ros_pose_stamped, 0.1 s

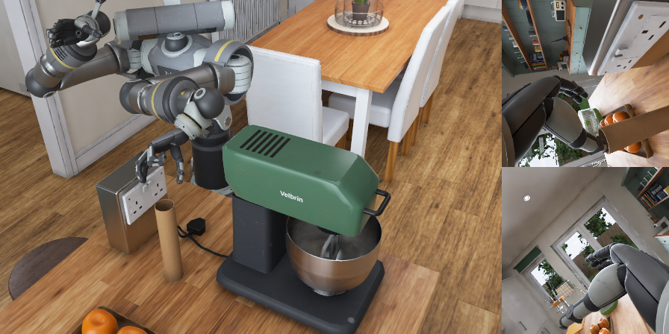R 602 50 489, 49 87 6, 83 -49 27, 81, tips 13 -10 103, 18 89 104, 3 90 105, -11 90 102, -24 88 86. L 703 342 240, 67 32 -67, -44 90 0, 70, tips 13 2 104, 19 -81 105, 5 -81 105, -8 -33 56, -18 -32 50. Camera 1406 1001 929, -70 -42 -57, -51 86 -2
right_pose: {position: {x: 0.6020, y: 0.0501, z: 0.4893}, orientation: {x: -0.540, y: -0.424, z: -0.672, w: 0.278}}
right_gripper: {position: 0.0806}
right_thumb: {thumb_x: 0.0125, thumb_y: -0.0103, thumb_z: 0.1033}
right_index: {index_x: 0.0178, index_y: 0.0890, index_z: 0.1043}
right_middle: {middle_x: 0.0033, middle_y: 0.0896, middle_z: 0.1053}
right_ring: {ring_x: -0.0106, ring_y: 0.0899, ring_z: 0.1022}
right_little: {little_x: -0.0237, little_y: 0.0878, little_z: 0.0858}
left_pose: {position: {x: 0.7025, y: 0.3422, z: 0.2402}, orientation: {x: -0.204, y: 0.891, z: 0.091, w: 0.396}}
left_gripper: {position: 0.0699}
left_thumb: {thumb_x: 0.0130, thumb_y: 0.0018, thumb_z: 0.1042}
left_index: {index_x: 0.0194, index_y: -0.0806, index_z: 0.1052}
left_middle: {middle_x: 0.0051, middle_y: -0.0809, middle_z: 0.1051}
left_ring: {ring_x: -0.0085, ring_y: -0.0332, ring_z: 0.0560}
left_little: {little_x: -0.0182, little_y: -0.0325, little_z: 0.0502}

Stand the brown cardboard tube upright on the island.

right_pose: {position: {x: 0.6014, y: 0.0502, z: 0.4898}, orientation: {x: -0.540, y: -0.424, z: -0.672, w: 0.278}}
left_pose: {position: {x: 0.7044, y: 0.3465, z: 0.2375}, orientation: {x: -0.204, y: 0.891, z: 0.091, w: 0.396}}
left_gripper: {position: 0.0700}
left_index: {index_x: 0.0194, index_y: -0.0801, index_z: 0.1052}
left_middle: {middle_x: 0.0051, middle_y: -0.0803, middle_z: 0.1051}
left_ring: {ring_x: -0.0085, ring_y: -0.0332, ring_z: 0.0558}
left_little: {little_x: -0.0179, little_y: -0.0329, little_z: 0.0503}
